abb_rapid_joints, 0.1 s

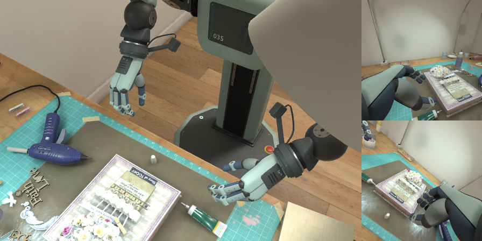R joints 141 28 65 120 59 3 8, 485 -65 183, 7 22 -97, 100 -4 7, 26, tips 12 20 104, 18 59 105, 3 59 105, -10 59 102. L joints 127 69 58 112 24 -6 -21, 546 193 183, 11 -76 -64, -99 -6 -11, 46, tips 13 -10 104, 20 -68 105, 5 -68 105, -9 -34 56. Torso joints 565. Camera 830 290 722, -53 -35 -77, -54 84 -1
T_ROB_R: MoveAbsJ [141.1,28.2,64.6,120.1,58.8,3.2,8.3], vmax, fine, tool0;
T_ROB_R: g_MoveTo 26.3;
T_ROB_R: Set_thumb [12.5,20.0,104.4];
T_ROB_R: Set_index [17.6,58.9,105.4];
T_ROB_R: Set_middle [3.4,58.9,104.8];
T_ROB_R: Set_ring [-10.4,59.4,102.3];
T_ROB_L: MoveAbsJ [126.8,69.2,58.1,111.6,24.0,-6.1,-20.6], vmax, fine, tool0;
T_ROB_L: g_MoveTo 45.5;
T_ROB_L: Set_thumb [12.6,-10.2,104.3];
T_ROB_L: Set_index [19.6,-68.3,105.3];
T_ROB_L: Set_middle [5.2,-68.3,105.0];
T_ROB_L: Set_ring [-8.7,-34.0,55.7];
Set_torso [564.6];

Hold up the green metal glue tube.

T_ROB_R: MoveAbsJ [140.3,19.1,64.2,114.0,60.5,-1.0,4.3], vmax, fine, tool0;
T_ROB_R: g_MoveTo 26.5;
T_ROB_R: Set_thumb [12.2,20.2,104.4];
T_ROB_R: Set_index [17.6,59.1,105.5];
T_ROB_R: Set_middle [3.4,59.4,105.1];
T_ROB_R: Set_ring [-10.4,59.6,102.3];
T_ROB_L: MoveAbsJ [125.3,65.0,57.6,108.1,23.0,-8.0,-23.4], vmax, fine, tool0;
T_ROB_L: g_MoveTo 45.6;
T_ROB_L: Set_thumb [12.8,-10.0,104.2];
T_ROB_L: Set_index [19.6,-68.5,105.3];
T_ROB_L: Set_middle [5.2,-68.4,104.8];
T_ROB_L: Set_ring [-8.7,-34.0,55.8];
